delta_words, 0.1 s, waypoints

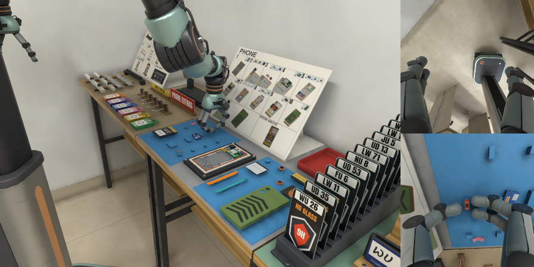R 46 489 967, 0 100 0, -84 0 -55, 15, tips 0 -17 129, 12 14 130, -12 15 131. L -687 255 1104, 0 100 0, 99 0 -12, 126, tips 0 75 145, 12 -74 147, -12 -74 147. Base. Camera 1283, 0 46 89, 100 0 0

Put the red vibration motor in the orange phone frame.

R near 1 close 2t500502500i500499500m500499500 L right 0 B500500500
